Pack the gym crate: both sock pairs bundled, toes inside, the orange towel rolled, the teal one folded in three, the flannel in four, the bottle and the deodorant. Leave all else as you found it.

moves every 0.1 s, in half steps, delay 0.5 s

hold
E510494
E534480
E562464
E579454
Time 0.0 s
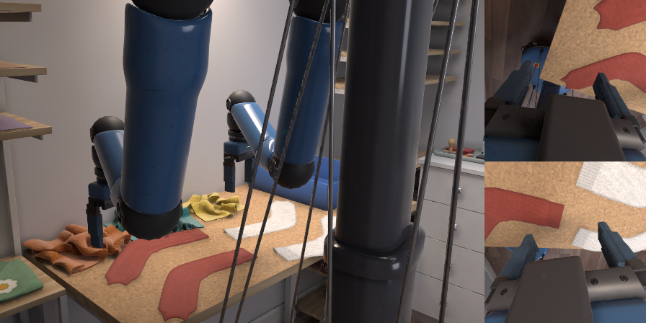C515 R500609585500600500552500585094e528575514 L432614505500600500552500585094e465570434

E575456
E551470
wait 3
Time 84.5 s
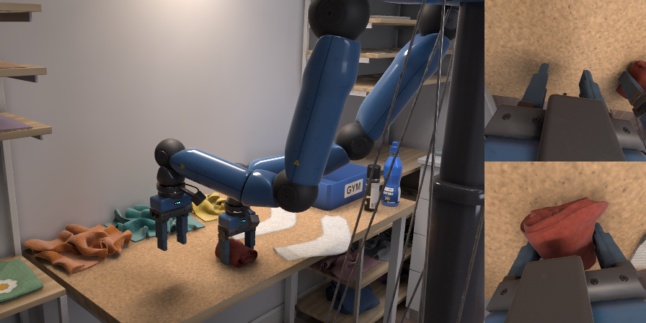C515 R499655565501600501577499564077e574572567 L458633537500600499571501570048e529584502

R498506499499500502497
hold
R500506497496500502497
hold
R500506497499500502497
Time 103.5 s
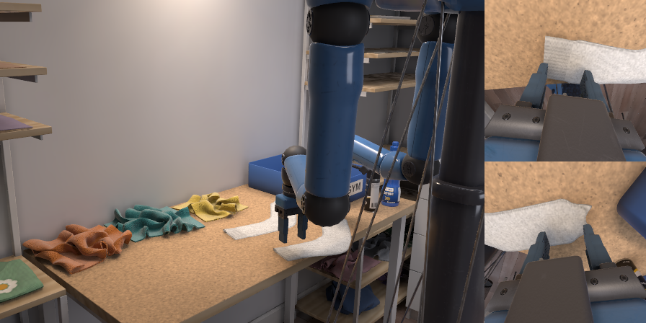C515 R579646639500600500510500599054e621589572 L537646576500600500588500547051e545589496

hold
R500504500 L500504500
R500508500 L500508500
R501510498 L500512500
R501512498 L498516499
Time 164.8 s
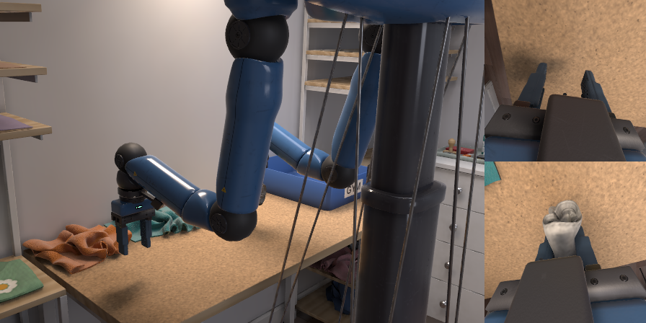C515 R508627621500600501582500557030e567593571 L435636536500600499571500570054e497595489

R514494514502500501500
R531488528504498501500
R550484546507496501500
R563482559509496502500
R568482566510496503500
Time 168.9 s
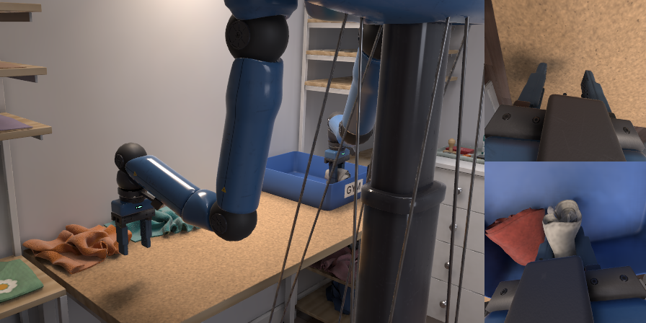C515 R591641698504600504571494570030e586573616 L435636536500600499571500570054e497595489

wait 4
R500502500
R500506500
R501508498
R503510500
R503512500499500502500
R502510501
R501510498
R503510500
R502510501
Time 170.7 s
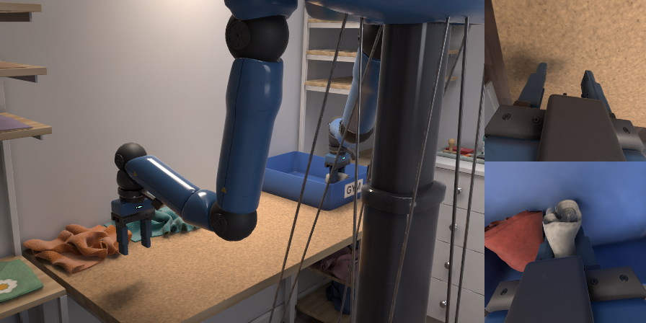C515 R591645698503600503571495570030e587572617 L435636536500600499571500570054e497595489

R505508504
R505508504
R505508504
R503510503
R503510500
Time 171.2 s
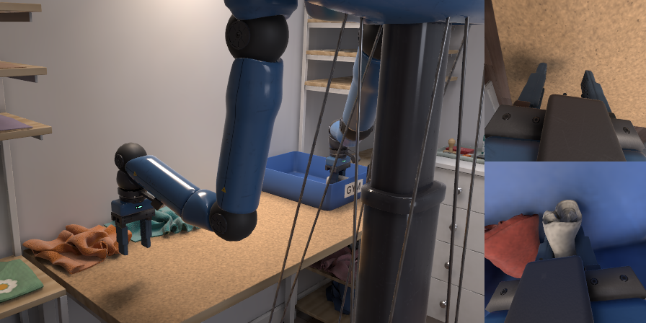C515 R592648699503600503571495570030e587570619 L435636536500600499571500570054e497595489

R501510498503500500500
R498510499
R495510496501500498500
R495508496
hold
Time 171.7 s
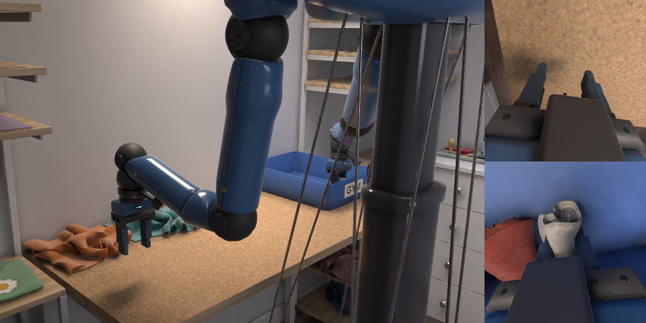C515 R593651700503600503571495570030e588568622 L435636536500600500571500570054e497595489

R500506497
hold
hold
R500504497
R500500500500500500500
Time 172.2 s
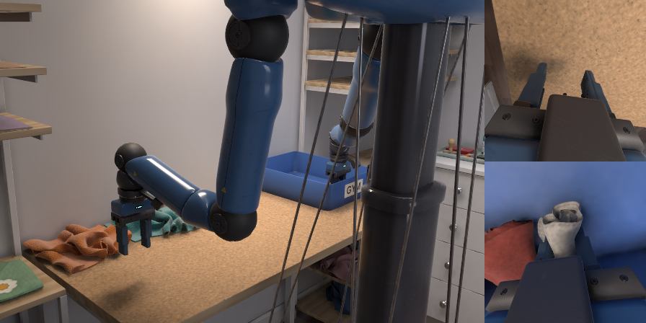C515 R593653699504600505571494570030e587568621 L435636536500600500571500570054e497595489

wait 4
R500500500
hold
hold
hold
R500502500500500500512
R500504497
R500506497
hold
hold
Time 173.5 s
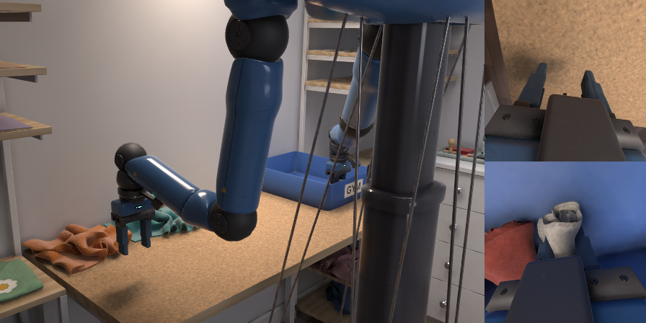C515 R593652700504600505571493570030e587568621 L435636536500600500571500570054e497595489

R501500498
R500500497500500500512
hold
R500498500500500500512
hold
R502498501500500500510
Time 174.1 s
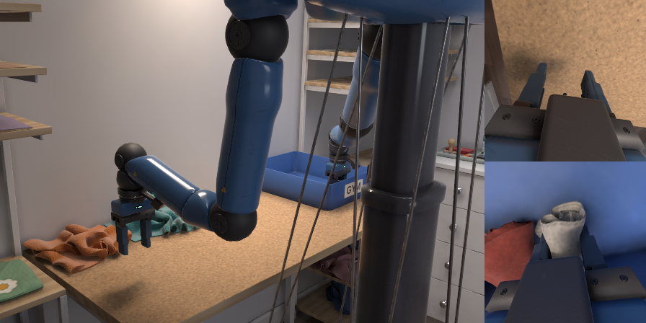C515 R593653699504600505571493570042e587569621 L435636536500600499571500570054e497595489

hold
R500498500
hold
hold
R500498500
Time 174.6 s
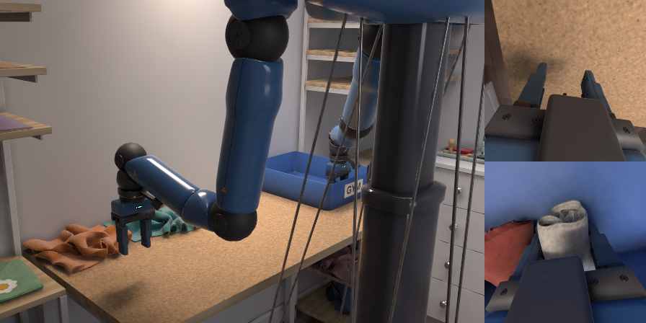C515 R593653699504600505571494570073e587569620 L435636536500600499571500570054e497595489

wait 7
R500496500
R500484500
R500468500
R500448500
R500432500
R497428500502500501500
R491430498504498501500
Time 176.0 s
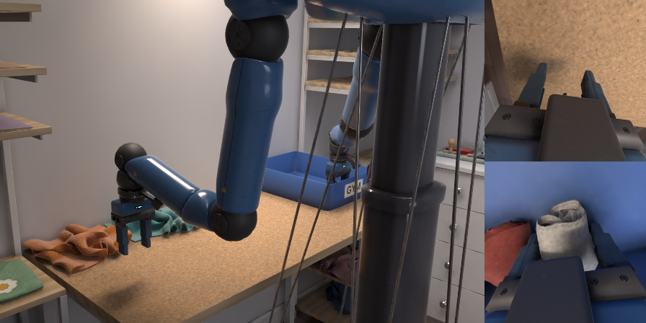C515 R593652699504600505571493570076e587569620 L435636536500600499571500570054e497595489

R482434490506498502500
R475436487506500505500
R475448487505500504500
R480464489
R488482493502500501500
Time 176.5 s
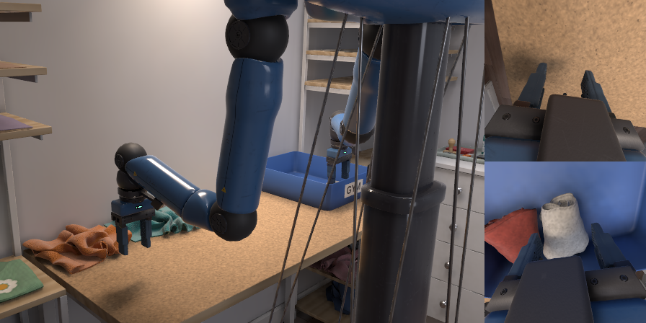C515 R593638699504600506571493570076e587573616 L435636536500600499571500570054e497595489

hold
hold
hold
B500501501
B502505511
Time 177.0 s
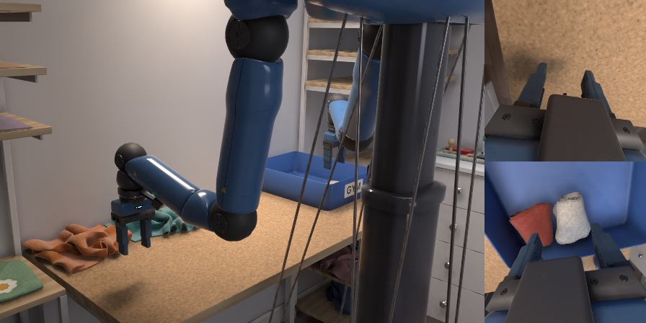C515 R587623696502599511571491570076e585577611 L435636536500600500571500570054e497595489

B505513528
B508521545
B510526554
B510527555
B509524547
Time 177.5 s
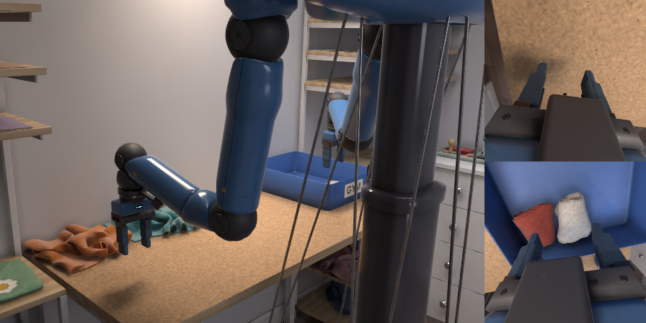C515 R586622696501599511571491570076e585577611 L435636536500600499571500570054e497595489

B506516533
hold
hold
hold
hold
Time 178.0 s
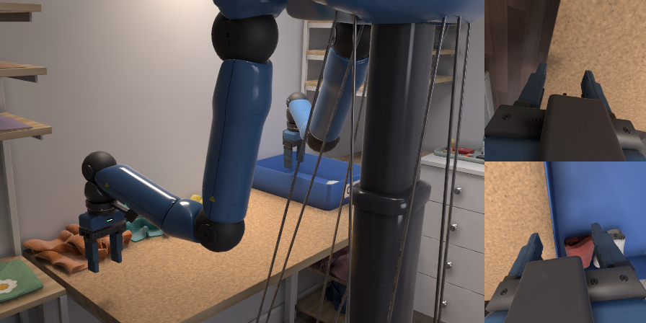C515 R544622693500599511559491580076e557577608 L421636510500600499559500581054e490595474

hold
hold
hold
hold
hold
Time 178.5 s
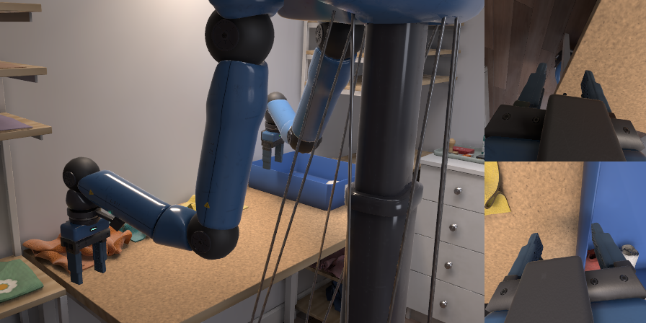C515 R530622690499599511554491584076e547577606 L418635501500600499554501584054e488595468

hold
R491500482 L499500508
R479498458498502501497 L497500515500502500500
R466498435498504501500 L495500522500504500500
R458500421498504501500 L494500528500504500500
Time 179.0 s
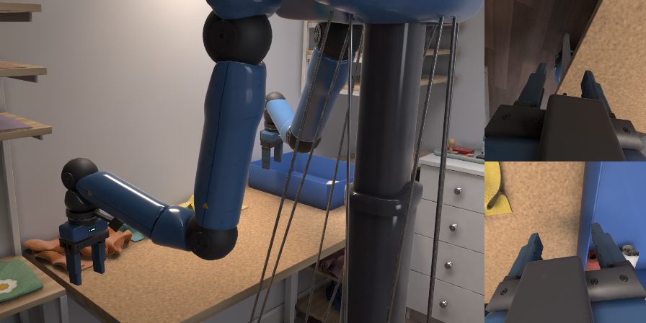C515 R529622690499599511554491584076e547577606 L417636500500600500554500584054e488595468

R454502416497504502500 L495498532500504500500
R454502419497504502496 L498498532500504500500
R453502420497504502500 L495500532502504499500
R451500419497504502500 L495500532502504499500
R448500421497504502500 L495498529501504502500
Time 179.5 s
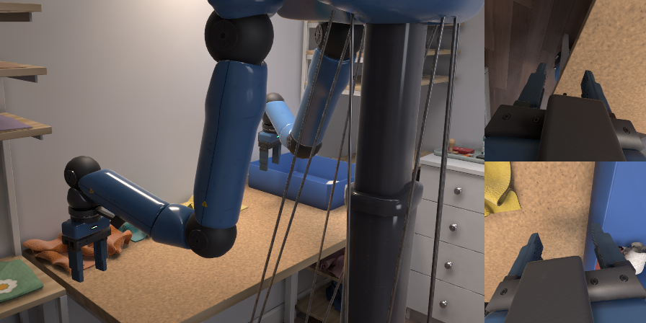C515 R526622682498599511555492583076e546581600 L417636504500600499555501583054e486594469

R448502424497504502496 L495498529501504502500
R448502427497504502500 L494500528500504500500
R446502425497504502500 L494500528500506500500
R443502428497504502500 L494500528
R443502430498504504496 L495500527500504500500
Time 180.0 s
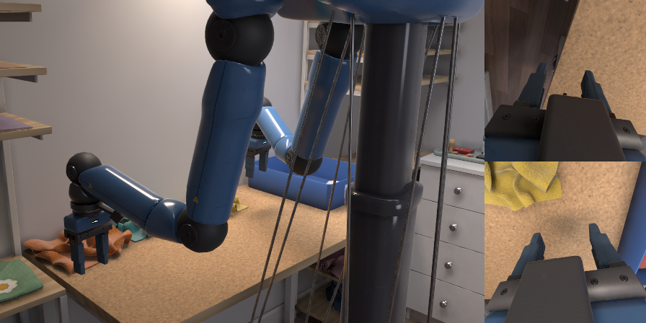C515 R513622659497600509559494581069e545589584 L415636513501600499558500581054e482593473

R441502432498504504500 L494498528500504500500
R440502433497504502500 L493498526502504499500
R439502436497502502500 L493500523503504500500
R438504437497502502500 L493500523501504502500
R436506438500504503500 L493500523501504502500
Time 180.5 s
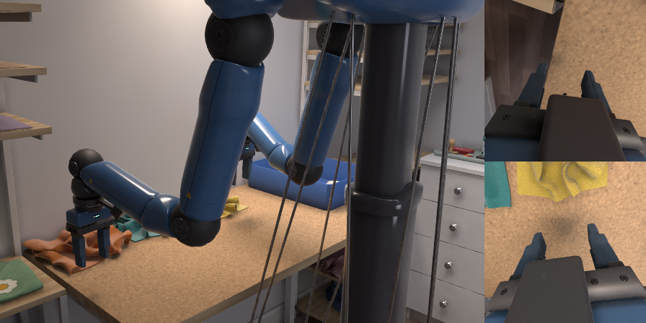C515 R498623639496600507562497578065e544592573 L414636521500600499562500579054e479592477

R433508441500504503497 L492500522502504503500
R433510441500502503500 L492500522502504503500
R431514442501502502496 L492502522502504503500
R431516445501504502500 L492504522
R430518446500504503500 L492504522504502502500
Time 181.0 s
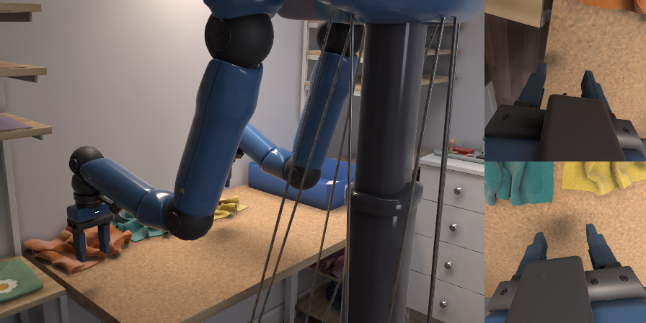C515 R481623621494600506565500576061e541593568 L412636528500600500565500576054e475591480

R428522447501502504500 L492502522504504502500
R426522448502502503500 L492504519502504503500
R428524450501504502500 L492504519502504503500
R424524453500504503500 L491504517
R423526454500502503497 L491504517502502503500
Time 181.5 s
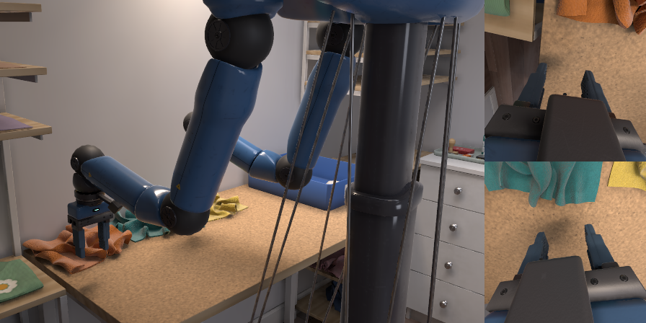C515 R462627605493599507567499574057e534592565 L410636534497600502567500574054e473589483

R424526455501502502500 L491504517502504503500
R439520464501502502500 L493504513
R456514476500502503500 L496504508501502502500
R477508487 L499500506
hold
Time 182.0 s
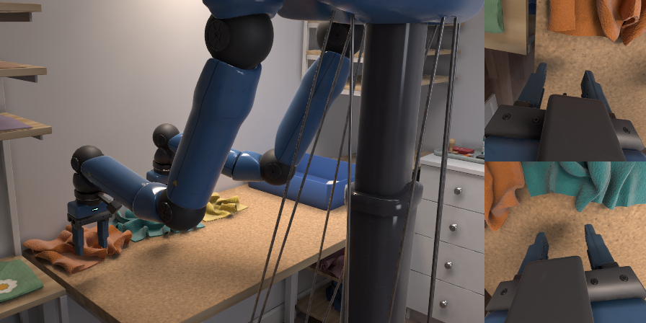C515 R442634591491599509570500572057e523588563 L407638539495600505570500572054e471588486

hold
R501498502
hold
hold
hold
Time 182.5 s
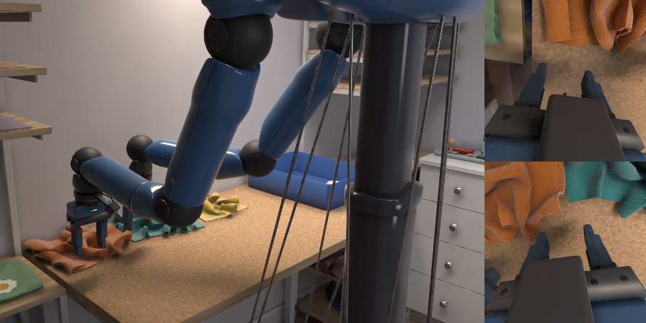C515 R427639582491599510571500570054e512582562 L405639542494600506571500570054e470587487

hold
L499498498
hold
hold
hold
R498496501502492499500
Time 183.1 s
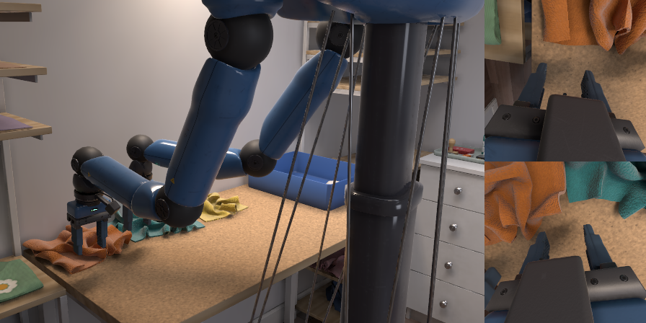C515 R427639582490599509571500570054e512582562 L405639542494600506571500570054e470587487

R497494502502484499500 L498498501500498497497
R497490502502476499500 L494496502
R495488504502470496500 L492494503500498497500
R494486505502466496500 L491494505502498496500
R492486503502466496500 L490494503502498496500
R494488502502466496500 L490496503500496497500
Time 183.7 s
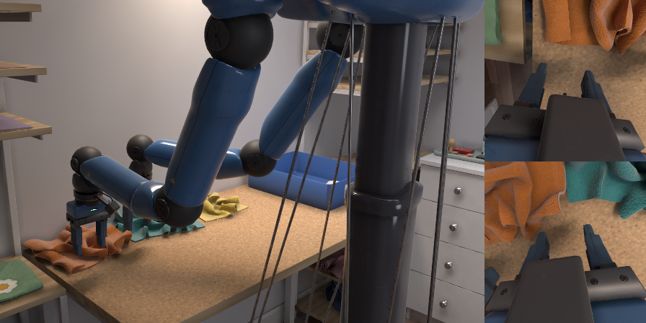C515 R427638582490599510569500572054e512582562 L405638542494600506571500570054e470587487

R496488501502466496500 L492496503500496497496
R495490504502466499500 L491496505500498497500
R494490502502466499500 L490496503500498497500
R494492502502466496500 L490496503500498497500
R494492502502466496497 L490498503502498496497
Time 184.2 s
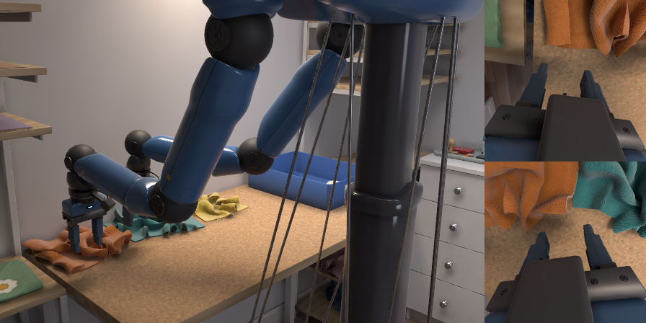C515 R426635583491599509547497588054e510581563 L403637543497600507570497572051e467585489

R494494502502468496497 L490498503502496496500
R494496502502468496497 L490498503500496497500
R494498502503466498497 L490500503500498497500
R494498502504466499500 L488500504502498496500
R494498502506466498500 L487498503502496496500
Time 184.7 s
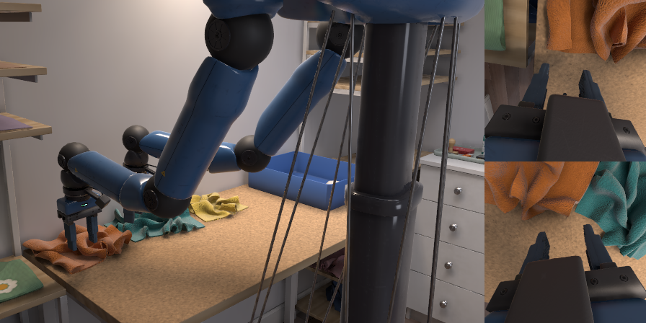C515 R424633584491599507515494599054e508580563 L400636544500600507568495574047e463583491

R491498502506466498500 L487500503502496496496
R491498502506466498500 L485500504502498496500
R493498501504468499500 L487500503502498496500
R493498501506468501500 L487502503502496496500
R491498502506466501500 L487502503503496498500
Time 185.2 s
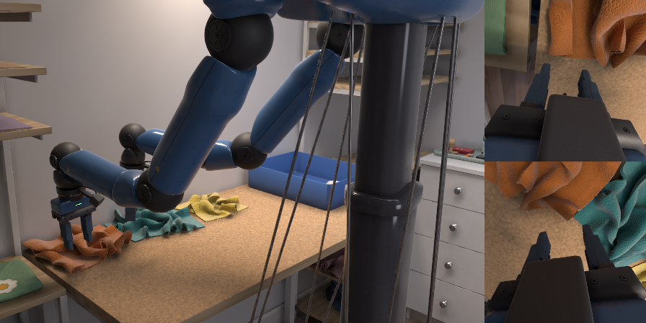C515 R423632585492599507483492598051e506578564 L397636545503600508565492575044e459581492

R490498500506466498500 L487502503503496498500
R492498499506468498500 L487502503502496496500
R493500501504474499500 L487500503502498496500
R496500501503482500500 L491502502502500499497
R498498501502490499500 L496500501502500499500
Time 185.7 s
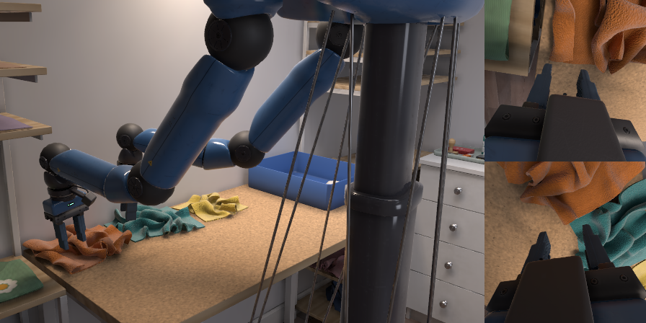C515 R420632585490599509453487587051e504577564 L393637546507599510562488577040e455578494

hold
hold
hold
hold
hold
